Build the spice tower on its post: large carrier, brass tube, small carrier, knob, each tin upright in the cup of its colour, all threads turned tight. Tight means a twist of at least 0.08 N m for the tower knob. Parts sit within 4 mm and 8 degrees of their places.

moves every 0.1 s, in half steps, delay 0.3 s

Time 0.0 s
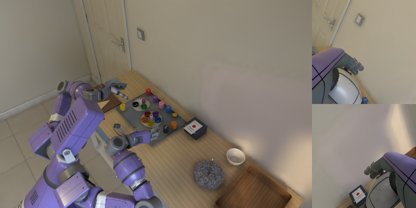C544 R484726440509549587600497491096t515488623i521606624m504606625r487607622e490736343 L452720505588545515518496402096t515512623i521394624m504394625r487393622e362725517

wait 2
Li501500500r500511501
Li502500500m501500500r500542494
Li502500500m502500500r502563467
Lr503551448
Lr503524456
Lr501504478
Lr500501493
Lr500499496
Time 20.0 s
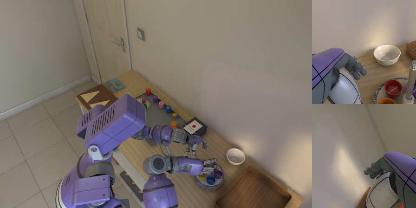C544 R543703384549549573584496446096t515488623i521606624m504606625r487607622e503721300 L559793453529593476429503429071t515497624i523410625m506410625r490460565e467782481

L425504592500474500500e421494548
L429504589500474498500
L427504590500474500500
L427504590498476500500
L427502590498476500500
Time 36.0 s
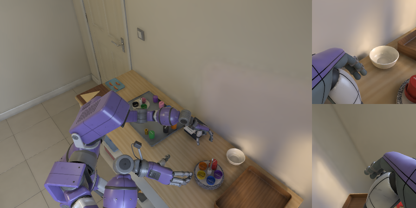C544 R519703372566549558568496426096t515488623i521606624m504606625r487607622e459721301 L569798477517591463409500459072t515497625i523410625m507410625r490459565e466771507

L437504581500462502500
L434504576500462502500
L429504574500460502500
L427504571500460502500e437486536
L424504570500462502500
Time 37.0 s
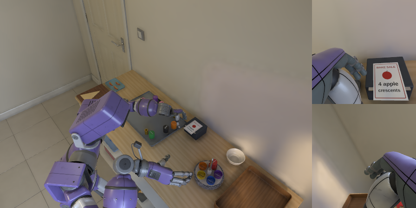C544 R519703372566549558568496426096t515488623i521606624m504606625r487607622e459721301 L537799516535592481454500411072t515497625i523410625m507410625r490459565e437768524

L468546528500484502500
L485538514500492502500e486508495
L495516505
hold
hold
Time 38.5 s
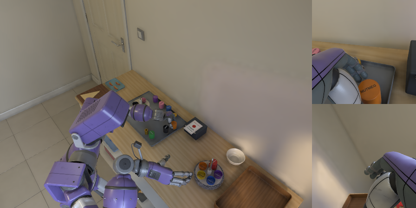C544 R519703372566549558567496426096t515488623i521606624m504606625r487607622e459721301 L525818528538592492480500402058t515492625i523419625m507419625r490459565e427775521

Lt500496500i500505500m500505500
Lt500496500i500505500m500505500
Lt500495500i500505500m500505500
Lt500495500i500505500m500505500
Lt500499500i500505500m500505500
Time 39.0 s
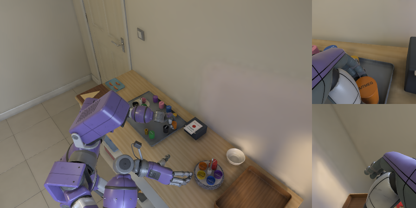C544 R519703372566549558567496426096t515488623i521606624m504606625r487607622e459721301 L526820528538592492480500402043t515486625i523427625m507427625r490459565e428776520

Lt500496499i500501499m500501499
Lt500490498i500502499m500503498r500500499
Lt501484497i500504499m499504498r500500497
L500494500t501486498i499506499m499506498
L500470500i499508499m499508498r500500497e503486512
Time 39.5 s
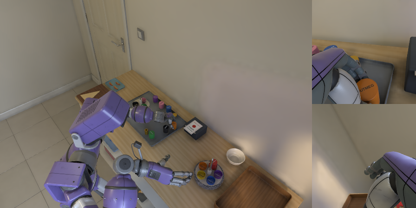C544 R519703372566549558567496426096t515488623i521606624m504606625r487607622e459721301 L526820528538592492480500402038t515484625i524431625m507431625r490459565e428776520

L501442498r500500497e505476519
L503416487500502500500t501487498m500507498e511470522
L505406470500506500500t501486498i499506498r500500497e519472518
L508422438500510500500e529484508
L513450408500514502500r500499497
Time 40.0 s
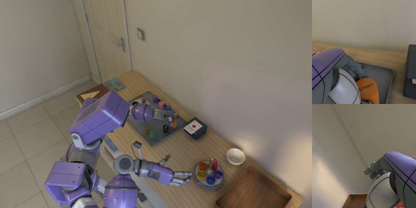C544 R519703372566549558567496426096t515488623i521606624m504606625r487607622e459721301 L526813528538592492480500402036t515482624i524431626m506431625r490459561e428774522

L515478391502516501500
L518494387502518501500
L524502387500518502500r500499499
L533500387499520502500
L540500392499520502500e566524447
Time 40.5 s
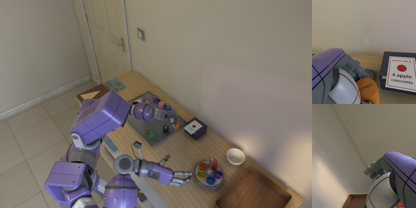C544 R519703372566549558567496426096t515488623i521606624m504606625r487607622e459721301 L529799505536593489468501405036t515482624i523431625m506431625r490458557e438774520

L547498394500520502500e570518442
L554496399500518502500e571514438
L562496399500518502500e572508433
L567494404500518502500
L569494409500518500500
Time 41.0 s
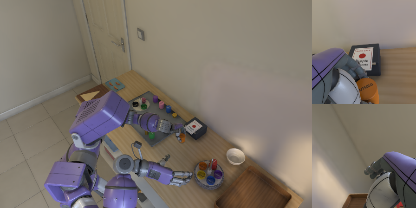C544 R519703372566549558567496426096t515488623i521606624m504606625r487607622e459721301 L538798480532593484454501411036t515482624i523431625m506431625r490457556e452779509

L570494415500518500500
L568492422500516500500
L558492435500514500500
L549494447500510500500
L530498470500506500500
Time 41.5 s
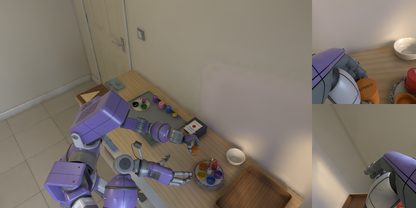C544 R519703372566549558567496426096t515488623i521606624m504606625r487607622e459721301 L557797454527594480440500420036t515482624i523431625m506431625r490457556e473778488

hold
hold
hold
Lt500486498r500499499
L501502498
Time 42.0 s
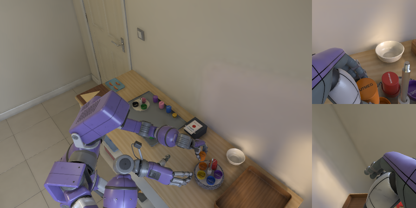C544 R519703372566549558567496426096t515488623i521606624m504606625r487607622e459721301 L564796447526594479436500423036t515482624i523431625m506431625r490457556e478776481

L508516492498500499500
L517532486495502497500
L517546486495502497500e496508493
L514548488
L507546494498500499500
L501542496
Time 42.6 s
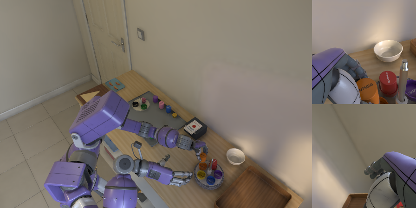C544 R519703372566549558567496426096t515488623i521606624m504606625r487607622e459721301 L566801445527593477435500424036t515482625i523431625m506431625r490457555e477777479

L500534500
L500528500
L500516500
hold
hold
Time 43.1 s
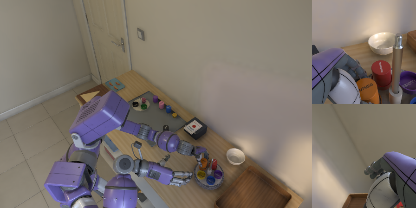C544 R519703372566549558567496426096t515488623i521606624m504606625r487607622e459721301 L567811444528593475435499424036t515482625i523431625m506431625r490457555e476780478

L505498503500508500500
L512496507500516500500
L519494512500528500500
L526496514500536500500
L530498513500540498500
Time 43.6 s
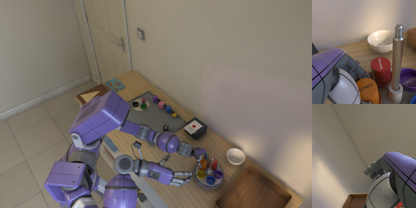C544 R519703372566549558567496426096t515488623i521606624m504606625r487607622e459721301 L568812444527593474433499426036t515482625i523431625m506431625r490457555e475780479

L531498511500540498500
L532498507500542498500
L533498502500542500500
L533498498500542500500
L532498494500540500500
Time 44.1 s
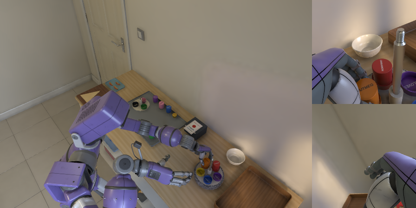C544 R519703372566549558567496426096t515488623i521606624m504606625r487607622e459721301 L573812446519593468415499448036t515482625i523431625m506432625r490457555e476776484

L531500491500540498500
L530500487500538498500
L524502488500534498500
L516502490500524498500
L509504494501514498500
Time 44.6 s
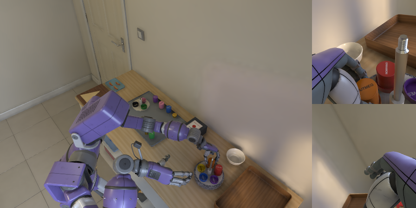C544 R519703372566549558567496426096t515488623i521606624m504606625r487607622e459721301 L581812445506593463402499482036t515482625i523431625m506432625r490457555e483769484

hold
L500500500500500500500
L500500500
Lt500489498i500504499m500504499
L498502499t500496500i500502500m500501500
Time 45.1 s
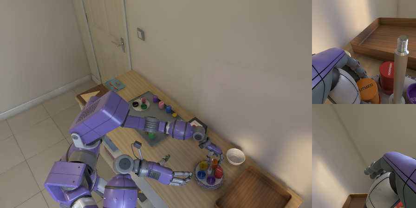C544 R519703372566549558567496426096t515488623i521606624m504606625r487607622e459721301 L584812443500593463400500501036t515482625i523432625m506432625r490457555e487764479

Lt500501500i500499500m500499500
Lt500501500i500499500m500499500
L498502500t500502500i500498500m500498500
Lt500502500i500497500m500498500
Lt500505500i500493500m500493500r500501502
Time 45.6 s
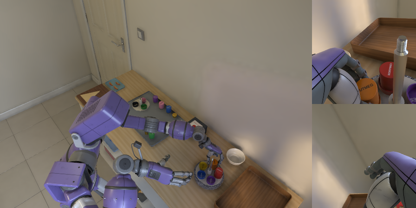C544 R519703372566549558567496426096t515488623i521606624m504606625r487607622e459721301 L584812443500593463400500500038t514484625i523430625m506430625r490457555e487764479

L500496502t500501500i500496500m500495500r500502504
L499472506t501504500i500492500m500491500r500502506
L499444513t501508500i500489500m500488500r500502506e503482528
L496416526500496500500t500510500i500486500m500487500r500501505
L487410538500492500500r500501504
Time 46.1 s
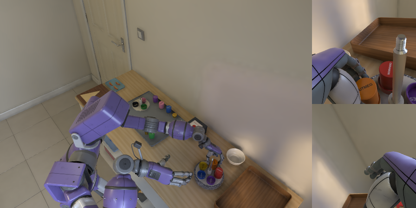C544 R519703372566549558567496426096t515488623i521606624m504606625r487607622e459721301 L584812443500593463400500500048t514487625i524424625m506424625r490458558e487764480

L467424559500482500500
L448454576500472500500t500501500r500500502
L436484585500464500500
L435500588500462498500
L432508586498462500500
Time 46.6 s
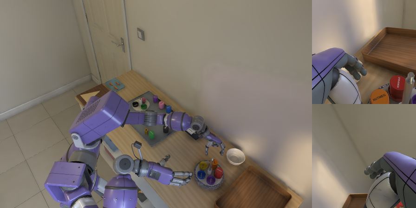C544 R519703372566549558568496426096t515488623i521606624m504606625r487607622e459721301 L581794451503593463400500494072t515497625i524410625m506410625r490460565e484761491

L432510586498462500500
L432508586500460500500
L432508586500460500500e429488562
L431508589500460500500
L430508587500462498500
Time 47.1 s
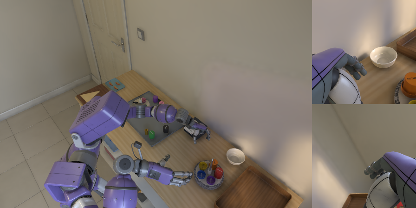C544 R519703372566549558568496426096t515488623i521606624m504606625r487607622e459721301 L563793476517593466409501458072t515497625i524410625m506410625r490460566e463765514

L432508584500462498500
L429508583500460500500
L430510576500460500500
L427510575500460500500
L428510571500462500500e449426537
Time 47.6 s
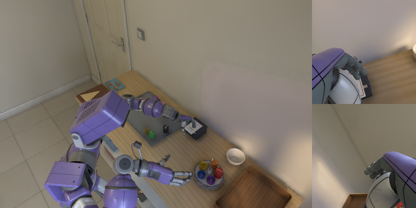C544 R519703372566549558568496426096t515488623i521606624m504606625r487607622e459721301 L547795496528592473427503432072t515497625i524410625m506410625r490460566e448760526

L428508569500462500500e463402534
L439506554500468500500e490374527
L455506534498476500500e527340510
L461506528498480500500e536352496
L459502535500478500500e517404492
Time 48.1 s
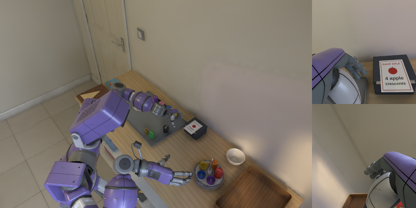C544 R519703372566549558568496426096t515488623i521606624m504606625r487607622e459721301 L528797516537592485457503410072t515497625i524410625m506410625r490460566e434736537

L443504545500472500500
L428508552500466500500
L419510556500462500500
L420508552500460500500e479470497
L418508553500460500500e467486502
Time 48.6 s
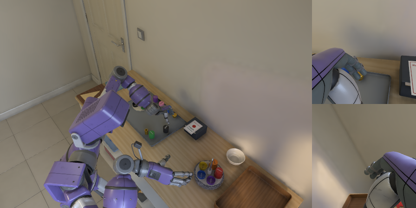C544 R519703372566549558567496426096t515488623i521606624m504606625r487607622e459721301 L515798526540591493477503403072t515497625i524410625m506410625r490460566e438710535

L418510551500460500500e462496505
L422508545500462500500e462500505
L421510541500464500500e448516508
L425508539502466500500e435528511
L426508536500466500500e428538509
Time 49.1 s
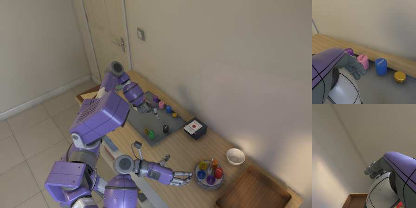C544 R519703372566549558568496426096t515488623i521606624m504606625r487607622e459721301 L495800540541591506511502401072t515497625i524410625m506410625r490460566e430705535

L424510537500464500500e427540505
L419512538500462498500e428534501
L415510539500462498500e423534496
L413510539500460500500e422536492
L412512536500460500500e427538487
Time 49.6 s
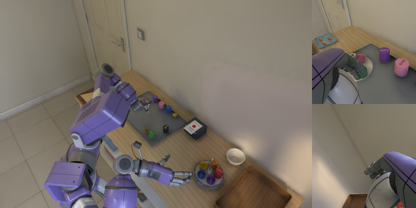C544 R519703372566549558568496426096t515488623i521606624m504606625r487607622e459721301 L475802550538590519541502409072t515497625i524410625m506410625r490460566e412713537

L411512534500460500500e428534482
L411510534500460498500e429532478
L411510534500462498500e439528476
L411510534500462498500e443522475
L417510530500464500500e449522475
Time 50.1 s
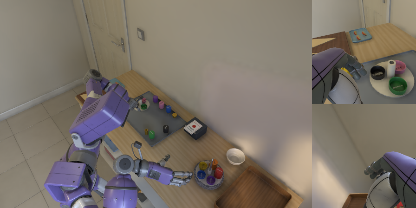C544 R519703372566549558568496426096t515488623i521606624m504606625r487607622e459721301 L454805559531590530567501426072t515497625i524410625m506410625r490460566e397720534

L426508528500466500500e460520479
L434508526500470500500e467516481
L451506520500478500500e478510487
L473502508
hold
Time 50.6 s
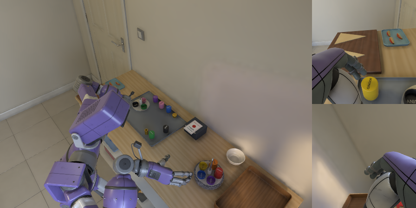C544 R519703372566549558567496426096t515488623i521606624m504606625r487607622e459721301 L431808568520590539589500454072t515497625i524410625m506410625r490460566e381727527

hold
hold
hold
L506514507500498500500i500502500m500502500e507514504
L509530512t500497500i500506500m500505500e512524507
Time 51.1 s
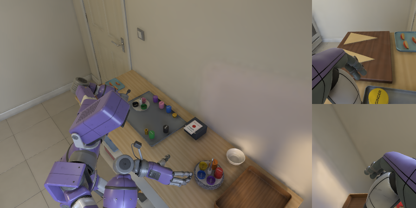C544 R519703372566549558567496426096t515488623i521606624m504606625r487607622e459721301 L426808570518590540592500460072t515497625i524410625m506410625r490460566e379728526

L510540516e516530508
L508540515t500497500i500506500m500505500e516530506
L508536515t500497500i500505500m500505500e516526506
L507530513t500497500i500505500m500505500e514522505
L504522509t500497500i500505500m500505500e509520502
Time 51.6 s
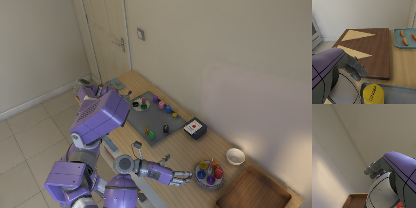C544 R519703372566549558567496426096t515488623i521606624m504606625r487607622e459721301 L427815573517590540592500461064t515495625i524416625m506415625r490460566e382733527

L503518505t500497500i500505500m500505500e499522496
Lt500497500i500505500m500505500
Lt500496500i500505500m500505500
Lt500496500i500505500m500505500
L500500500t500496500i500505500m500505500
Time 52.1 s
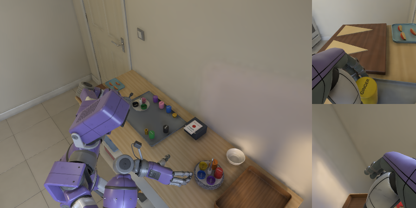C544 R519703372566549558567496426096t515488623i521606624m504606625r487607622e459721301 L429821575517590540592500461053t515491625i524423625m506422626r490460566e384738528

Lt500495500i500505500m500505500
Lt500495500i500505500m500505500
Lt500495500i500505500m500505500
Lt500499500i501500500m500501500
Lt501493499i500501500m500502499r500500499
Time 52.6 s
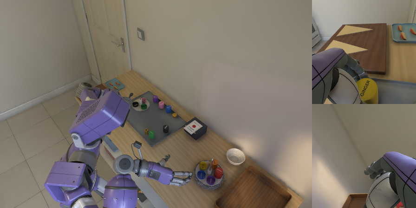C544 R519703372566549558567496426096t515488623i521606624m504606625r487607622e459721301 L429820575517590540592500461039t515484625i524431625m506430626r490460566e384738528

Lt501488498i499503499m500504498r500500497
Lt501485497i499506498m500506497
Lt501487498i499507498r500500497e489526488
Lt501486498i499509499m500509498r500500497e476552475
L498500500i499508499e473568463
Lm500508498r500500497e475576457
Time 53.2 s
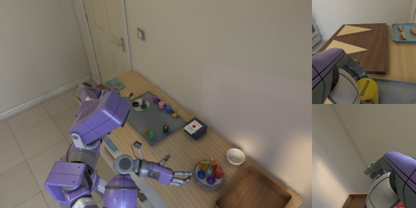C544 R519703372566549558567496426096t515488623i521606624m504606625r487607622e459721301 L429820575517590540592500461036t515482624i524431625m506431625r490460563e383740527

Le483574457
L500502500i499507498r500499497e491576455
Le498572455
Le501558463
Lr500499498
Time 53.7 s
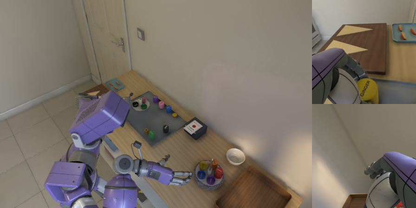C544 R519703372566549558567496426096t515488623i521606624m504606625r487607622e459721301 L428820575517590540592500461035t515483625i524432626m506432626r490460559e378758517

hold
hold
L500472500e493472514
L500438500e487440530
L506406499500502500500e485412541
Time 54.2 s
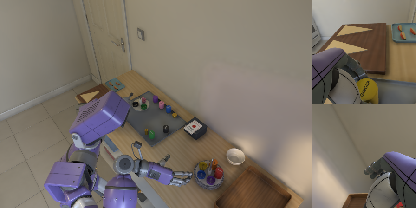C544 R519703372566549558567496426096t515488623i521606624m504606625r487607622e459721301 L429820575517590540592500461035t515483625i524433626m506432626r490458556e379766512

L515396494500504500500e490400544
L540400488500514500500e505410540
L567420480500522502500
L590440472500530502500
L604456469500534502500
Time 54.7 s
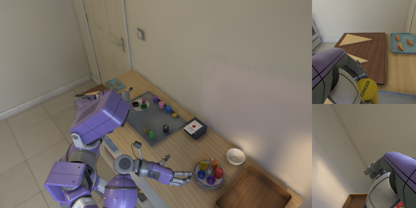C544 R519703372566548558567496426096t515488623i521606624m504606625r487607622e459721301 L430804575518590540592500460035t515483625i524433626m506432626r490458556e376750519

L606468469499536502500
L608470468498536500500
L607472466500536500500e563490532
L609472466500536500500e571490528
L607474464500536500500e572486526
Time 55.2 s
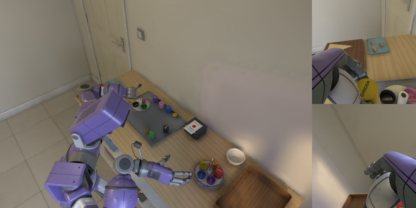C544 R519703372566549558567496426096t515488623i521606624m504606625r487607622e459721301 L452789568526590535578501438035t515483625i524433626m506432626r490458556e386741528

L603474459500536500500e571482522
L603478451500538502500e575482519
L598480446500536500500e571484514
L598484437498536500500
L595486434498536500500
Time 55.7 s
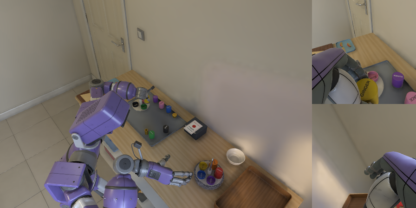C544 R519703372566549558567496426096t515488623i521606624m504606625r487607622e460721301 L483782557535590524552502415035t515483625i524433626m506432626r490458556e407736536

L589490427500536502500
L585492424500534500500
L581494417500534500500
L578498413498532500500
L573500410498532500500
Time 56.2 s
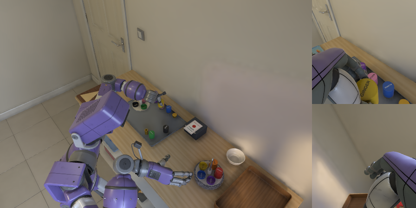C544 R519703372566549558567496426096t515488623i521606624m504606625r487607622e459721301 L505778542539591512526502403035t515483625i524433626m506432626r490458556e423731538

L570504407498532500500
L564506407500530500500
L562506405500528500500e583474468
L561508401500528500500
L558508400500528500500
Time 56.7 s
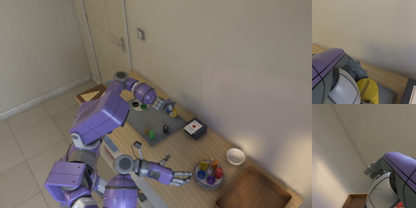C544 R519703372566549558567496426096t515488623i521606624m504606625r487607622e459721301 L527778516540591499494501400035t515483625i524433626m506432626r490458556e448723534

L554512399499528502500
L556512398498528500500
L555512396500528500500e573486443
L555512394500528500500
L554510399500528500500
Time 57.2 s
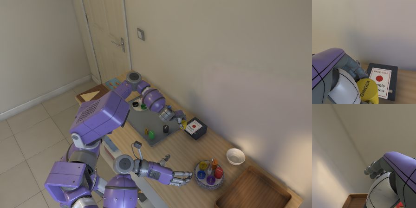C544 R519703372566549558567496426096t515488623i521606624m504606625r487607622e459721301 L541781490538592489470501404035t515483625i524433626m506432626r490458556e468719523

L552512399498528500500
L554514399498528500500e554502434
L551514405500526500500e548500433
L543528420500522500500
L531544441500516500500
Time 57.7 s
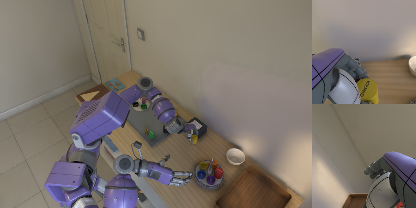C544 R519703372566549558567496426096t515488623i521606624m504606625r487607622e460721301 L555784463534592480448501415035t515483625i524433626m506432626r490458556e484718507

L517552467500510500500
L507548486
L502530500
L500512502
hold
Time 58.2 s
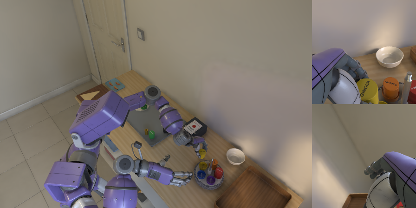C544 R519703372566549558567496426096t515488623i521606624m504606625r487607622e459721301 L564794447530592476435501424035t515483625i524433626m506432626r490458556e491724496

hold
hold
L500500500e496522509
Le490550517
Le486566518
